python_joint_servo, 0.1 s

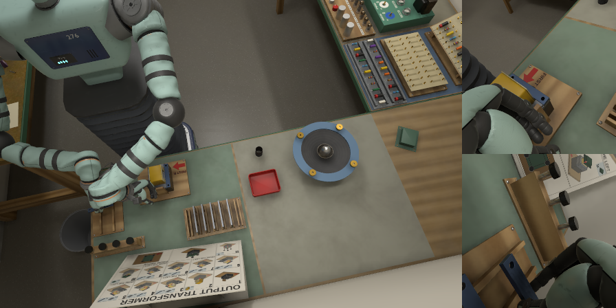R joints 44 28 -72 94 39 -103 99, 454 -109 63, 5 -34 -94, 100 7 2, 5, tips 13 26 105, 13 50 106, 6 37 56. L joints 68 20 -72 65 115 -127 -89, 488 109 137, 43 18 -88, 87 -33 36, 12, tips 13 -27 104, 18 -50 105, 3 -52 105. Torso joints 383. Base. Camera 776 392 1097, -38 1 -93, 20 98 -7
right.servo_j([0.772, 0.487, -1.252, 1.639, 0.675, -1.791, 1.728])
right.gripper.move(0.005)
right.move_thumb(0.013, 0.026, 0.105)
right.move_index(0.013, 0.050, 0.106)
right.move_middle(0.006, 0.037, 0.056)
left.servo_j([1.188, 0.347, -1.262, 1.130, 2.005, -2.224, -1.552])
left.gripper.move(0.012)
left.move_thumb(0.013, -0.027, 0.104)
left.move_index(0.018, -0.050, 0.105)
left.move_middle(0.003, -0.052, 0.105)
torso.move(0.383)
base.move(0.000, 0.000, 0.000)

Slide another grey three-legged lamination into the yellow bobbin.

right.servo_j([0.778, 0.522, -1.290, 1.738, 0.654, -1.747, 1.653])
right.gripper.move(0.000)
right.move_thumb(0.013, 0.036, 0.102)
right.move_index(0.014, 0.041, 0.103)
right.move_middle(0.006, 0.037, 0.054)
left.servo_j([1.156, 0.430, -1.293, 1.225, 1.872, -2.225, -1.619])
left.move_thumb(0.012, -0.027, 0.104)
left.move_index(0.018, -0.052, 0.105)
left.move_middle(0.003, -0.053, 0.105)
